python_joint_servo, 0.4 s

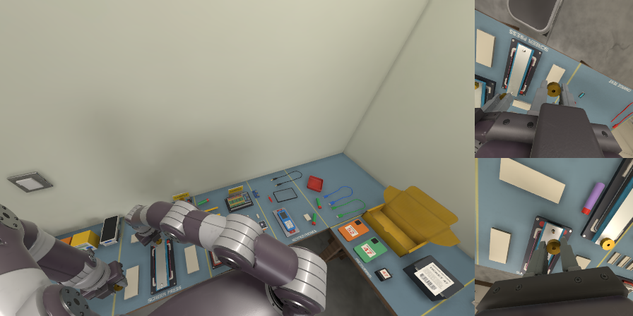R joints -48 69 22 39 0 51 -165, 422 210 85, 0 -1 -100, 54 -84 1, 26. L joints 31 16 35 125 -3 4 167, 270 318 163, 0 0 -100, -27 96 0, 26. Torso joints 827. Base. Camera 20 -24 887, 68 -24 -69, -33 -94 0
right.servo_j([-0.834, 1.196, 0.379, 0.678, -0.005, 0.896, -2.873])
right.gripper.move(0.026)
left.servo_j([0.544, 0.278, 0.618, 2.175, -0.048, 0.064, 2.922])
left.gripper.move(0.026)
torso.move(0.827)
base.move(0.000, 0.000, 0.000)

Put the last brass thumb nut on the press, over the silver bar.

right.servo_j([-0.834, 1.234, 0.368, 0.655, -0.003, 0.887, -2.873])
right.gripper.move(0.021)
left.servo_j([0.188, 0.242, 0.835, 2.193, -0.047, -0.126, 2.919])
left.gripper.move(0.021)
